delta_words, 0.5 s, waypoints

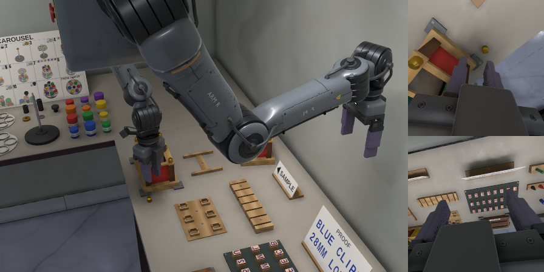R 352 667 1005, 0 100 0, 29 0 -96, 94. L -189 946 1258, 0 100 0, -63 0 -77, 30. Base. Camera 1035, -1 54 84, 100 3 0

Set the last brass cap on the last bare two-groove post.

R right 0 L left 14 down 78 near 17 cw 14 B500500500
